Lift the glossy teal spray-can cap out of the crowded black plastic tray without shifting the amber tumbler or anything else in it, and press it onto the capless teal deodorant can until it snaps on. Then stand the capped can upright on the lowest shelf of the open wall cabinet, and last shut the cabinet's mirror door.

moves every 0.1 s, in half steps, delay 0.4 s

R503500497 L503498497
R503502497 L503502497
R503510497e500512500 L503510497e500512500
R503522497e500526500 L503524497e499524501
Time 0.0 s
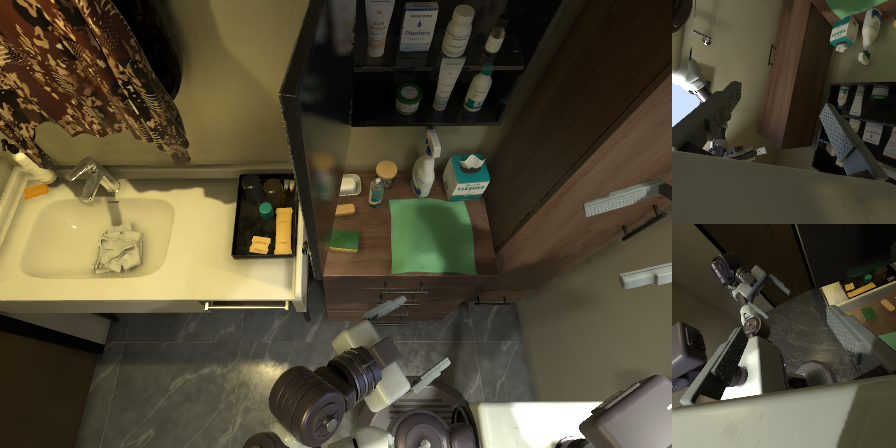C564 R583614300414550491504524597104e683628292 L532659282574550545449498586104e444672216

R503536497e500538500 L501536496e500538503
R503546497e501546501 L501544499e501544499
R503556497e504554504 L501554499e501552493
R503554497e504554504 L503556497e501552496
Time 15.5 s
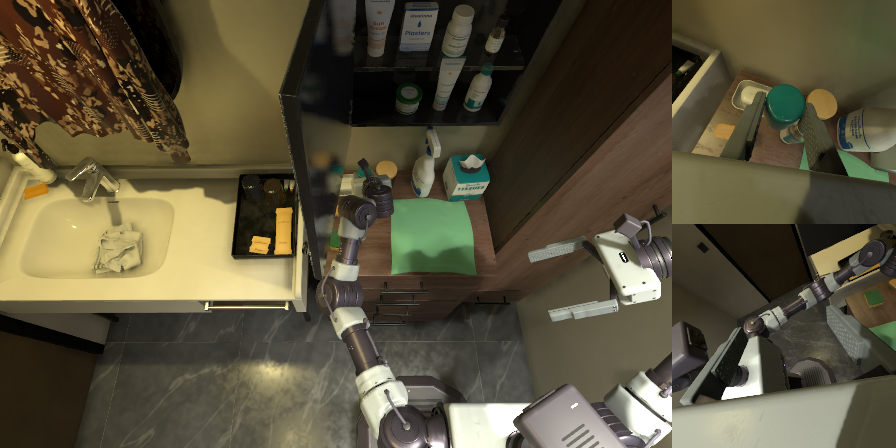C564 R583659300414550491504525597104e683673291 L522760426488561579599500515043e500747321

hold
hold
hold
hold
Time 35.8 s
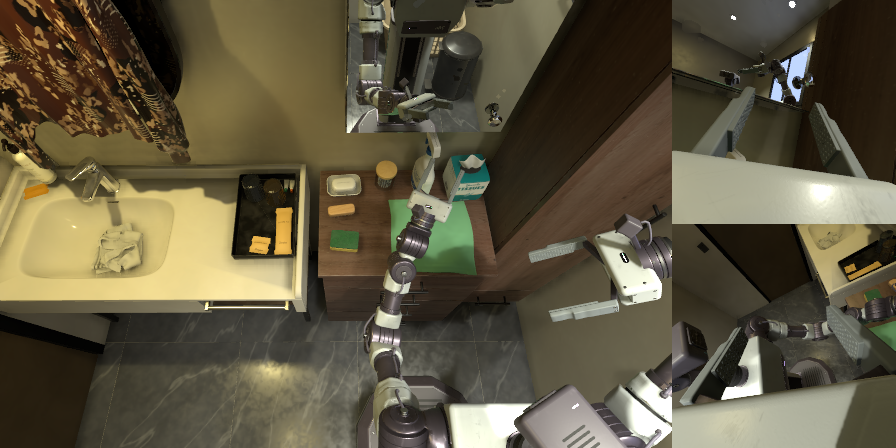C564 R583659300414550491504525597104e683673291 L572710399537439570588500453075e529791300

hold
hold
hold
hold
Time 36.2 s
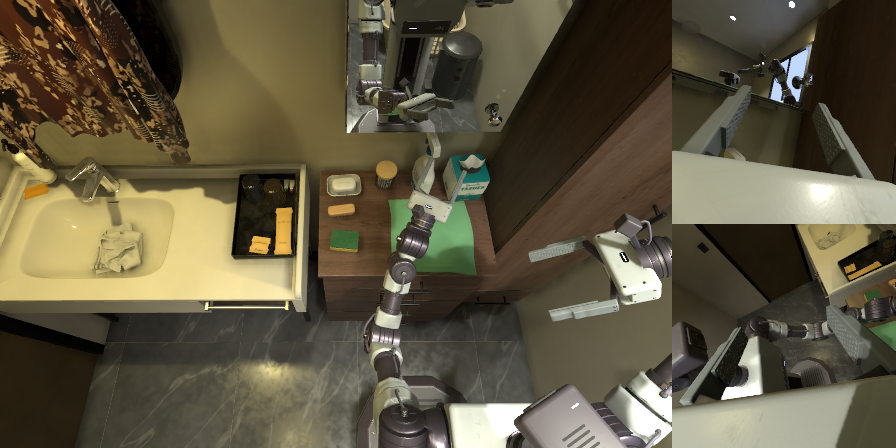C564 R583659300414550491504525597104e683673291 L572710399537438569588500453080e529791300

hold
hold
hold
hold
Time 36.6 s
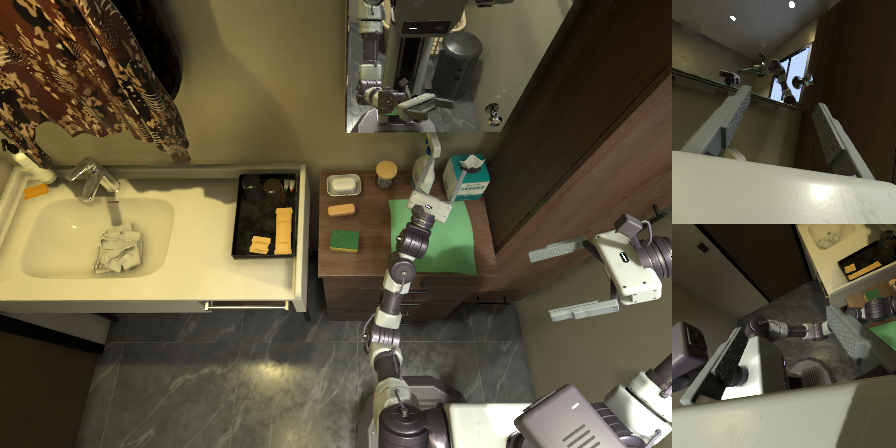C564 R583659300414550491504525597104e683673291 L572710399537438569588501453080e529791300

done
